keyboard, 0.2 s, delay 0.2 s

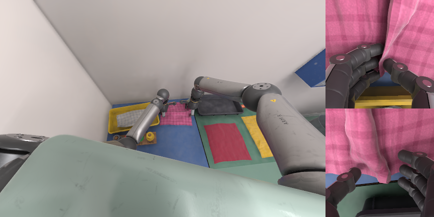R 214 750 437, -1 100 0, -4 0 100, 56, tips 0 -37 145, 23 34 147, 0 37 147, -23 35 147. L 2 760 423, 0 100 1, 9 1 -100, 6, tips 0 14 144, 23 -4 146, 0 -10 146, -23 -4 146. Base. Camera 778, 0 85 52, 100 0 0

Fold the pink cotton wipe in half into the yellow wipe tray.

R> a3 r1 s5 L> z4
